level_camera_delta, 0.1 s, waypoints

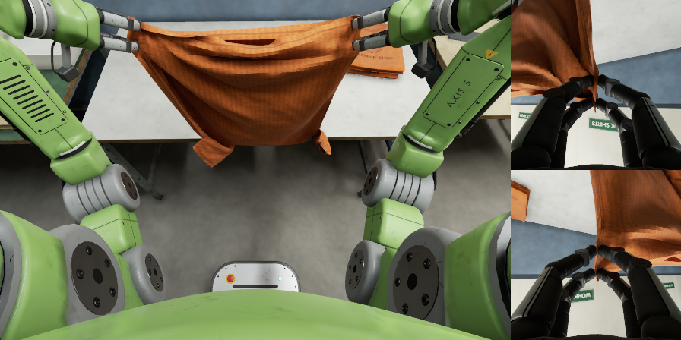R 214 295 457, -38 62 68, -87 0 -49, 0, tips 18 -5 148, 18 10 148, -18 7 148, -18 -8 148. L -249 294 451, 36 62 70, -89 0 46, 0, tips 19 8 148, 18 -8 149, -18 -10 148, -18 6 148. Base. Head 0 63. Camera 778, 0 89 45, 100 0 0

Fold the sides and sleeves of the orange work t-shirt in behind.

R500540489501500500500t500520489i500471485m500474485r500526485 L499540489501500500500t500480490i500530483m500527485r500471483 B500500500
